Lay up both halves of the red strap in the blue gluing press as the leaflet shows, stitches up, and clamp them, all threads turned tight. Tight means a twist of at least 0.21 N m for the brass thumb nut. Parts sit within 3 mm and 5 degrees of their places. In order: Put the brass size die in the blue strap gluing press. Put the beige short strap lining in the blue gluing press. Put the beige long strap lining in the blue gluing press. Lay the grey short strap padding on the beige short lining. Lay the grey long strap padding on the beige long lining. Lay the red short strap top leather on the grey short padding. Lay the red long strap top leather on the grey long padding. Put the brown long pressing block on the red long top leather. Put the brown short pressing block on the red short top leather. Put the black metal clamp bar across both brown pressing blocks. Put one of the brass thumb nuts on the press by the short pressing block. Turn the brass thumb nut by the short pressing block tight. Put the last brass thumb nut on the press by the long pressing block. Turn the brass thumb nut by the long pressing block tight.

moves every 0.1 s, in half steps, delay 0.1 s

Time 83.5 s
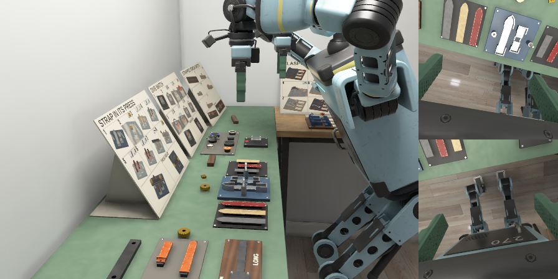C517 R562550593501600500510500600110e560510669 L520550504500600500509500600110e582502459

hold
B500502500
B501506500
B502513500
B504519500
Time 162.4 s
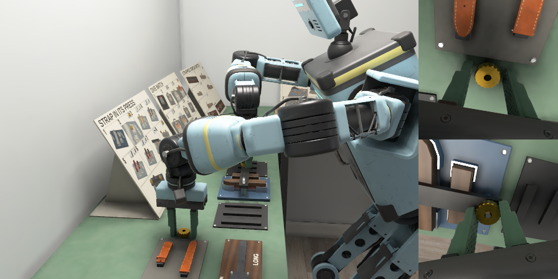C517 R527612539500600500469500595028e531543615 L483626459501600500402501520039e543547417

hold
R500500500500504500518 L500502500500500500461
hold
hold
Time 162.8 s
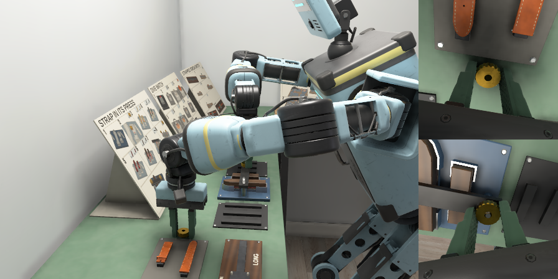C517 R527612539500600500470500595036e531543616 L483626459501600500402501520029e543547417

hold
R500496500500500500500 L500496500
R500474504 L500472500
R503450517e508468520 L500442500
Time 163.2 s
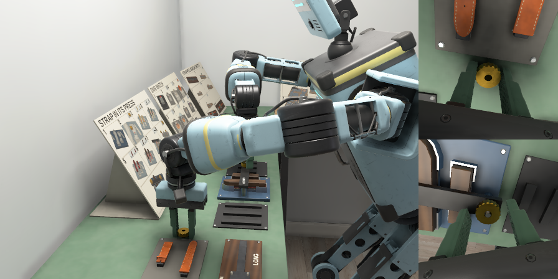C517 R527611539500600500471500596046e531542616 L483625459501600500402501520028e543547417

R507444544e517462547 L503418504e506488496
R511450568e525468571 L509412509e513464497
R512462584 L528432530500502500500
R512470587 L548458555500504500500
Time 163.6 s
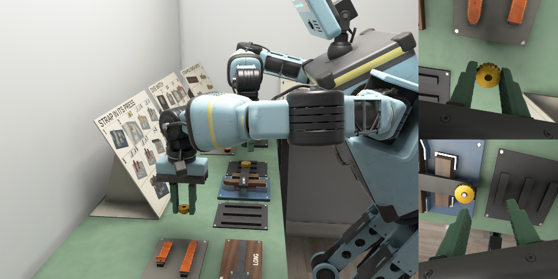C517 R529600550500600500471500596046e535536625 L484608461500600500402500519028e545542415

R512478578 L562484569499506497500
R508484560 L562494573501506498500
R503492535 L563500574500506500500e487488516
R501496512 L565500575500506500500e486482520
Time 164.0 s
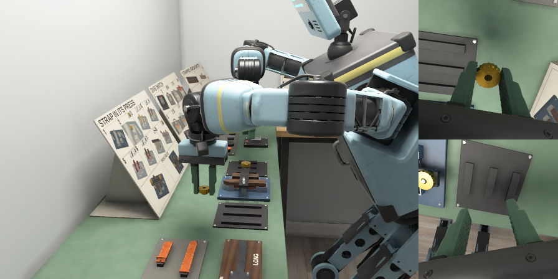C517 R531595565500600500471500596046e542534641 L497604476501600499403501524028e545538416

L563498574501506498500e480482526
L563498574501506498500
L563500574500506500500
L563502572500506500500
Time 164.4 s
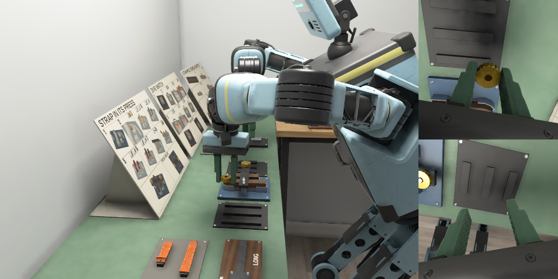C517 R531595565500600500471500596046e543534642 L511604492501600499404501528028e541534421

L552512557501506498500
L536520540
L519514521e489496517
hold
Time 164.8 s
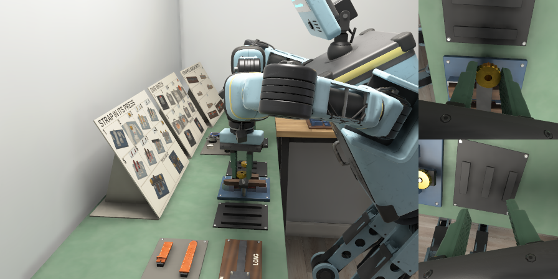C517 R531595566501600500471500596046e543534642 L521607503501600499405501531028e535533429

L499500502
hold
L499500502
L503500517502500501500
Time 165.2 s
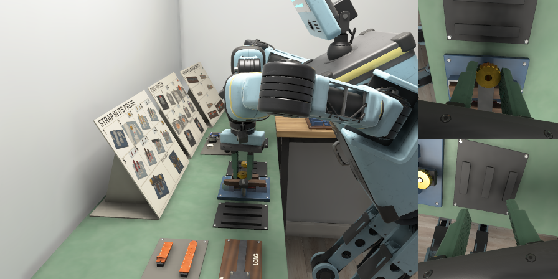C517 R531595565500600500471500596046e543534642 L521607503501600499405501531028e535532430

L506500532
L506500528
L503502517
L501504507
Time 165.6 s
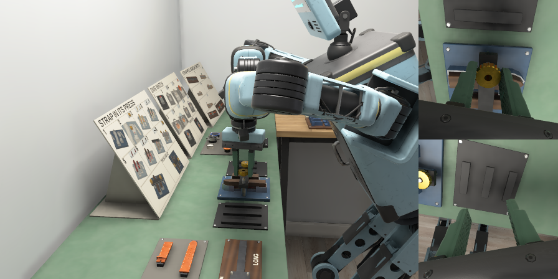C517 R531595566501600500471500596046e543534642 L522607509501600500405501531028e532532434

L502506501
L501510498
L500512500
L500512500
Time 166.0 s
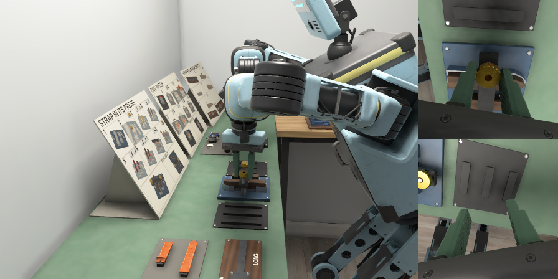C517 R531595565500600500471500596046e543534642 L523609509501600500405501531028e532533435

L500514500
L500514500
L500510500
hold
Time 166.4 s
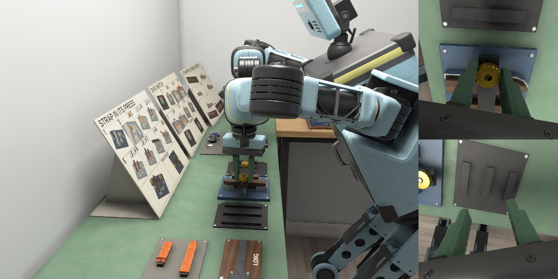C517 R531595566501600500471500596046e543534642 L523612509501600500405501531028e531534435

hold
L500502500500550500500e499500502
L500502500500598500500
L500502500500616500500
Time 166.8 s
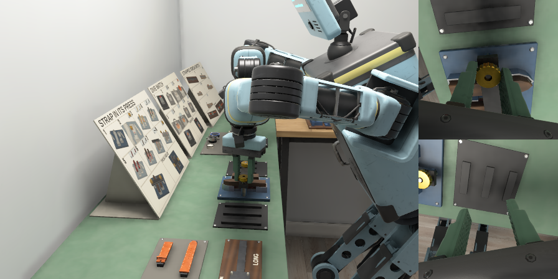C517 R531595566500600500471500596046e543534642 L523612509501600500416501554028e531534435

L500502500500618500500e499506497
L500502500500618500500
L500502500500618500500
L501502498502620501500e501510494
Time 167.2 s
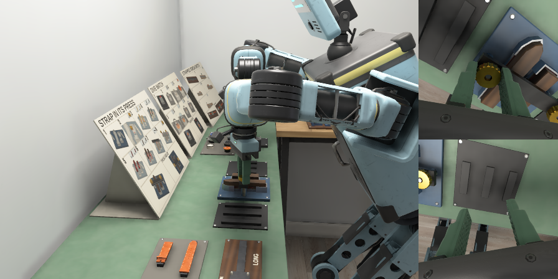C517 R531595566500600500471500596046e543535642 L523612509501600500488500599028e531536435

L501502498502612501500
L501502498500570500500
hold
L501502498500504500500
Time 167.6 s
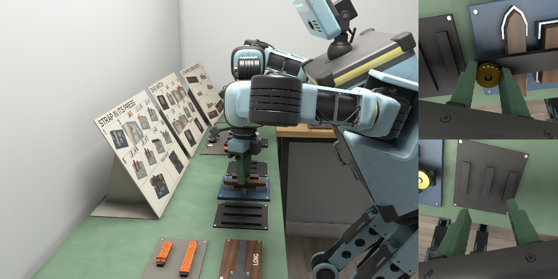C517 R531595566501600500471500596046e543534642 L523612509501600500550500587028e530538434

hold
L501502498500498500510
L501502498500498500507
hold
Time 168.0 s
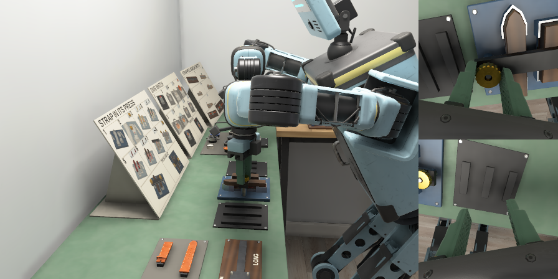C517 R531595566501600500471500596046e543534642 L523612509501600500550500586037e530538434

hold
L502498501500492500500
L519498498500458500500e504490497
L538496495500422500500e507486495
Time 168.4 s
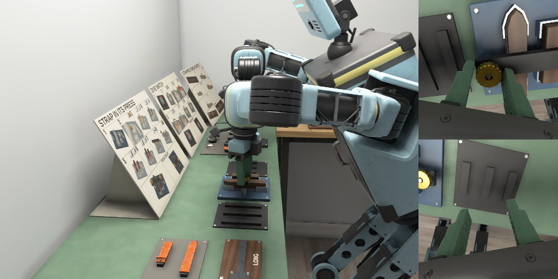C517 R531595566501600500471500596046e543534642 L523612509501600500545500589035e530538434

L545496478500400500500e518486478
L538500454498390499500e530494459
L503500450500414500500e533504452
L454500463500460500500e521508466
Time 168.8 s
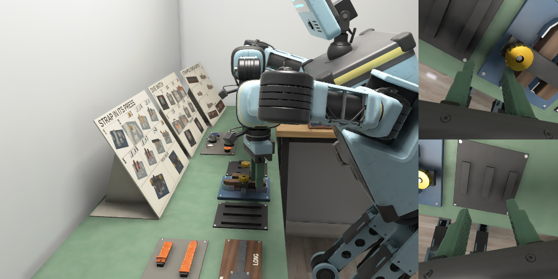C517 R531595566500600500471500596046e543534642 L531612502501600500474501596035e534536429

L437500482e506502492
L451500500e495500506
L469498518
L480500535
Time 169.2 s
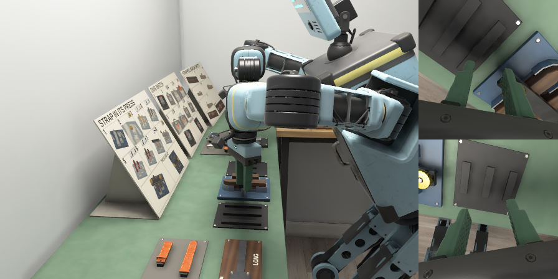C517 R531595565500600500471500596046e543535642 L521611499501600500464501593035e537537426

L492500538
L504500536
L528500530
L548500524
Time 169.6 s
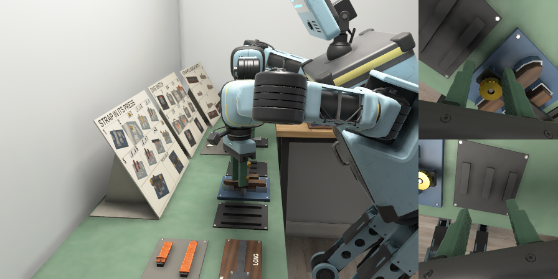C517 R531595566501600500471500596046e543534642 L519611506500600499464501593036e532536432

L552500513
L541500498
L530502481
L522502464e521498468
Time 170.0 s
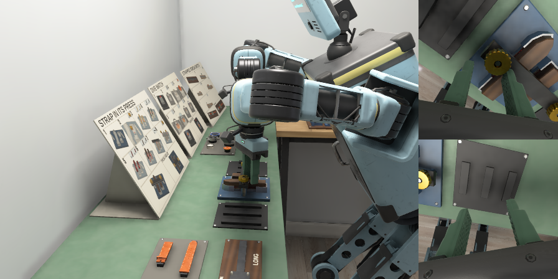C517 R531595566501600500471500596046e543534642 L528611509500600500465500594036e531536434

L508502457e524498465
L494500463
L474500471
L454500477
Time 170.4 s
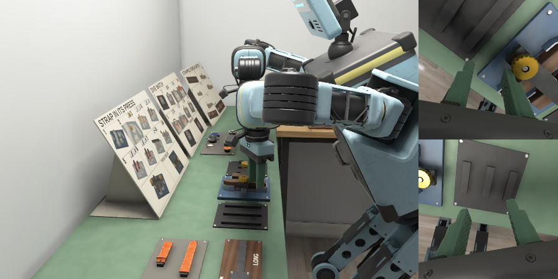C517 R531595565500600500471500596046e543534642 L530611501501600500465500594035e536536427

L448500487
L459500502
L472500520
L479500534
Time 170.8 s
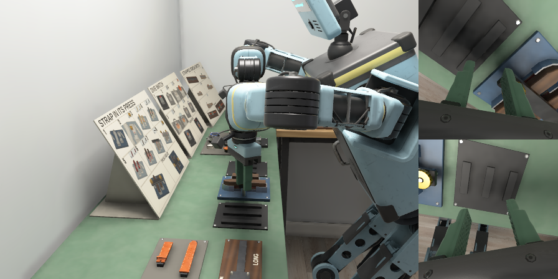C517 R531595565500600500471500596046e543534642 L521612499501600499464501593035e537537426

L491498540
L505498534e483490530
L526500529e488488523
L546500523
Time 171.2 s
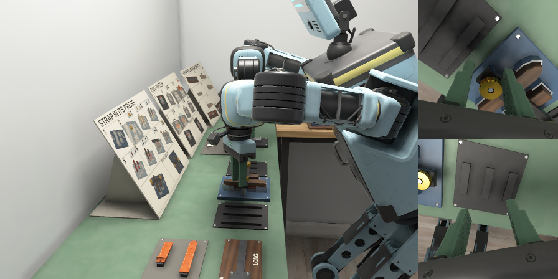C517 R530595566501600500471500596046e543534642 L519611506500600500464500593036e532536432

L552500513
L541500498
L530500481
L522500464
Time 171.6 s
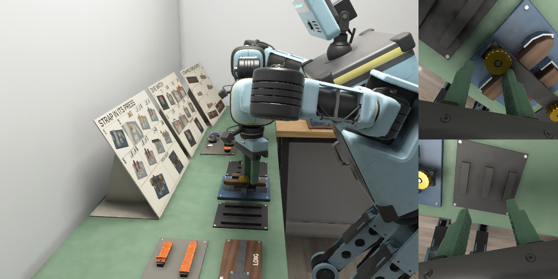C517 R531595566500600500471500596046e543534642 L528611509500600500465500594036e531535434

L507500459
L493500465
L472500470
L452500476
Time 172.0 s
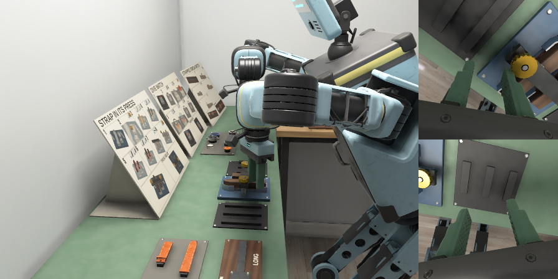C517 R531595565500600500471500596046e543534642 L530611501501600500465500594035e536537427

L448500487e504496497
L459500502
L470500521
L479500534
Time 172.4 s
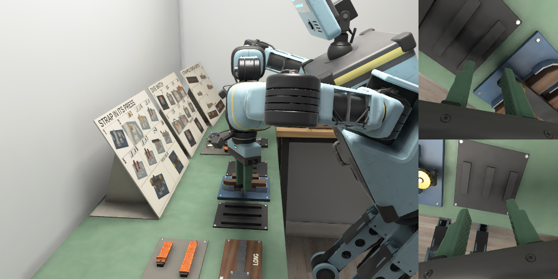C517 R531595565500600500471500596046e543534642 L521612499501600499465501593035e537537426

L492500538
L505498534
L517498529501474498500
L524500523501432498500
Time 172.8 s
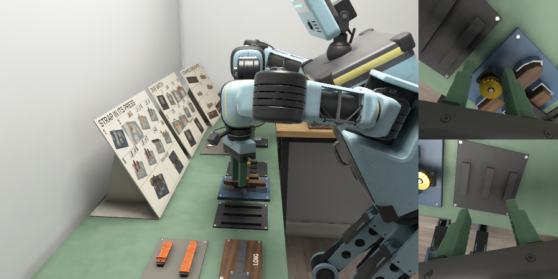C517 R531595566501600500471500596046e543534642 L519612506500600499462501593035e532536432

L518500518500422500500e494488513
L509500509500454500500
hold
L500500500502498501500
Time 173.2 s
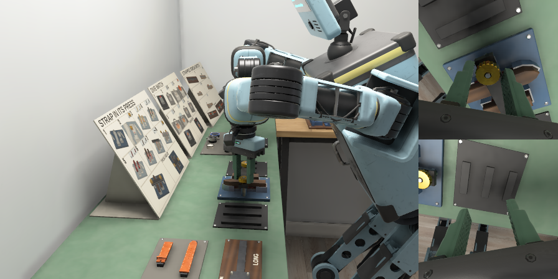C517 R531595566501600500471500596046e543534642 L523612509501600499428501569035e531534436

hold
L500500500500500500500
L500500500500500500465
hold
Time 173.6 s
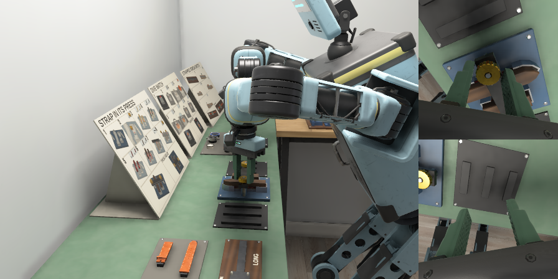C517 R531595565501600500471500596046e543534642 L523612509501600500428501569035e531535435

hold
hold
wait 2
L500502500500546500500
L500502500500590500500e499506497
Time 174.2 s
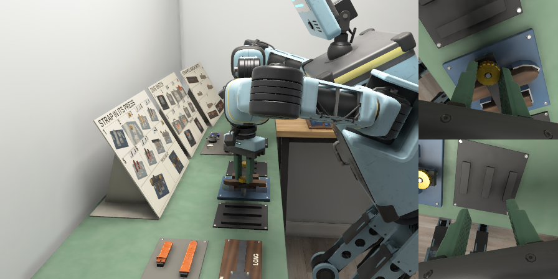C517 R531595566500600500471500596046e543534642 L523612509501600500427500569028e531535435

L498502499500606500500
L498502499500608500500
L498502499500608500500e499506497
L498502499502608501500
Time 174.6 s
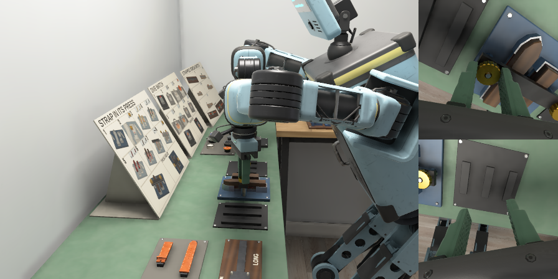C517 R531595566500600500471500596046e543534642 L523612509501600500492500600028e531537435

L498502499502608501500
L498502499500606500500e500504496
L498502499500606500500
L498502499499608502500
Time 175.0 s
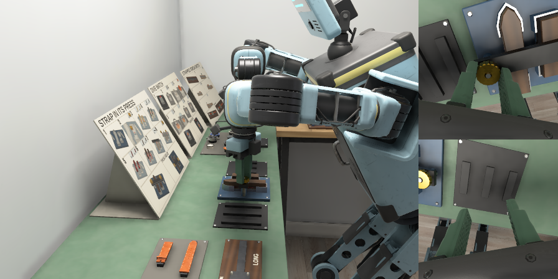C517 R531595566501600500471500596046e543534642 L523612509501600500567499575028e531538434

L498502499499608502500e498508499
L498502499500608500500e499502502
L498502499500608500500
L498502499500608500500e500504496
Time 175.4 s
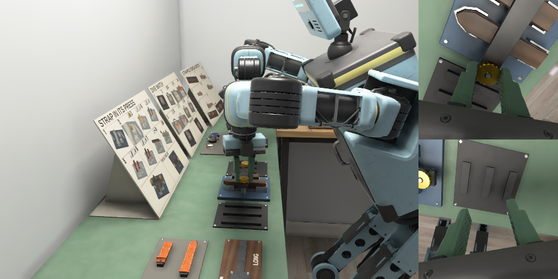C517 R531595566500600500471500596046e543534642 L523612509501600500600499503028e530539434

L498502499502608501500
L498502499501608503500
L498502499501608503500e500506500
L498502499501608503500
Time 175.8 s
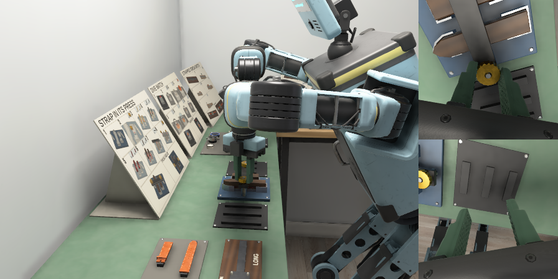C517 R531595566500600500471500596046e543534642 L523612509501600500571499430028e530541434

L498502499502610501500e502504496
L498502499500604500500
L501502498499566502500
L503502499
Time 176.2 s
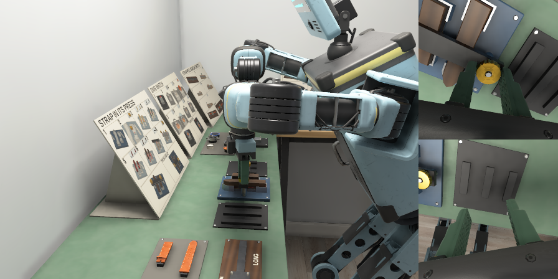C517 R531595566501600500471500596046e543534642 L522612509501600500501500400029e530542434

hold
hold
L501502498501526498500
L501502498501546498500e501500498
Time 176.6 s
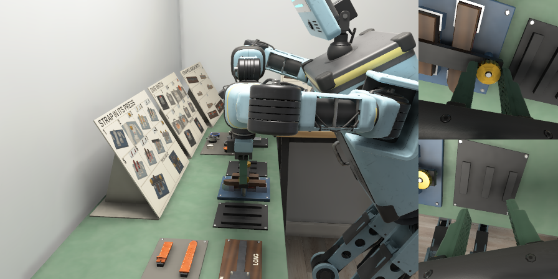C517 R531595566500600500471500596046e543534642 L522612509500600500490500400028e530542433

L501502498500534500500
hold
hold
hold
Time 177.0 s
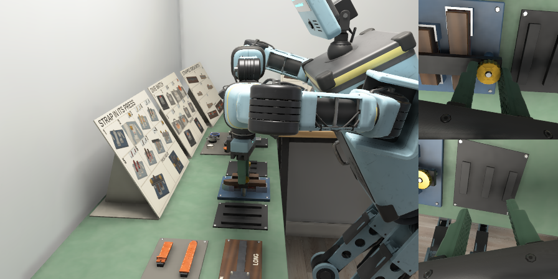C517 R531595566501600500471500596046e543534642 L522612509500600501470501405027e530542433

L501502498498550499500
L501502498498588499500e497502501
L501502498500568500500
hold
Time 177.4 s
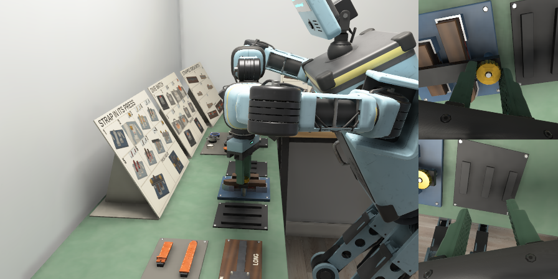C517 R531595566500600500471500596046e543534642 L522612509501600500442501419030e530542434

hold
hold
hold
L499502497500502500517
hold
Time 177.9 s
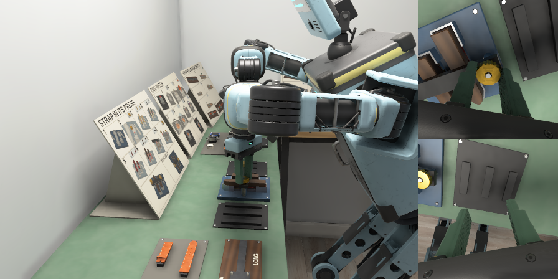C517 R531595566500600500471500596046e543534642 L523612509501600500433501426029e530542433

hold
hold
L500498500
L500478496
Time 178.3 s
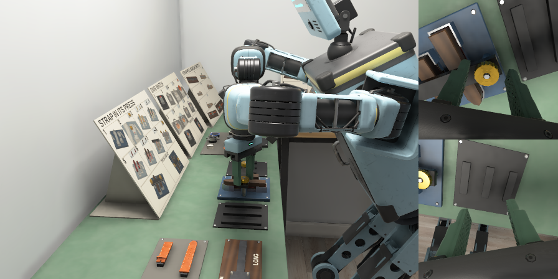C517 R531595565500600500471500596046e543534642 L522612509501600500432501427046e530543433

L498454486
L496444462
L492448436
L489458419e559488431
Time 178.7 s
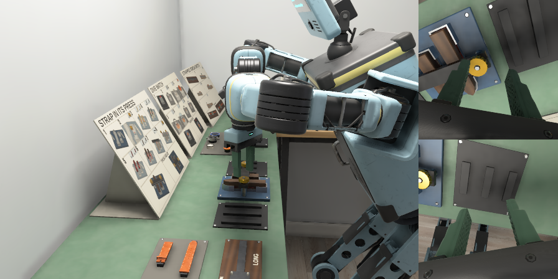C517 R531595566501600500471500596046e543534642 L522603503501600500432501427046e534540429

L489470414
L490478421
L490482435
L493488461
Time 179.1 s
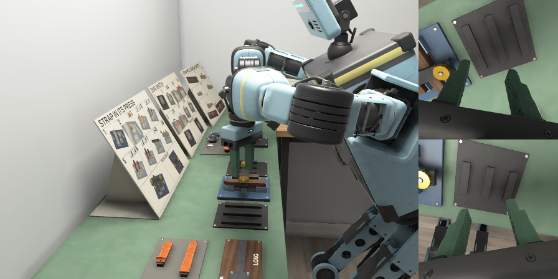C517 R531595565500600500471500596046e543534642 L519596486501600501432501427046e546540415

L498496486
hold
hold
hold
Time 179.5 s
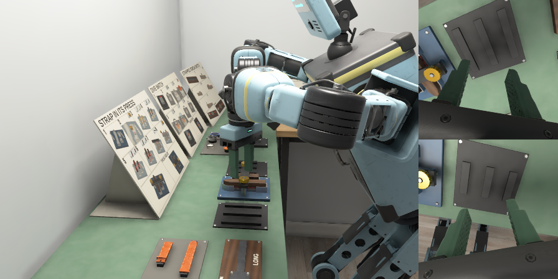C517 R531595566501600500471500596046e543534642 L519595482501600501432501427046e550541411

hold
hold
hold
hold
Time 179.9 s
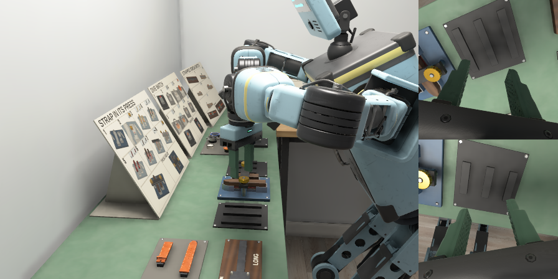C517 R531595566500600500471500596046e543534642 L519595482501600500432501427046e550541411

hold
hold
hold
hold
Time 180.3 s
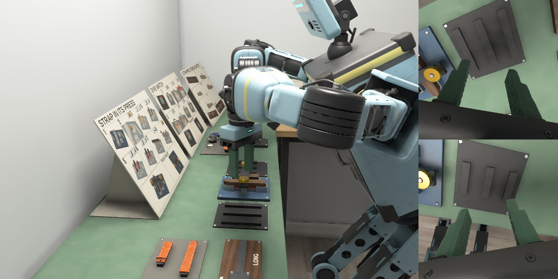C517 R531595566500600500471500596046e543534642 L519595482501600500432501427046e550540411

done
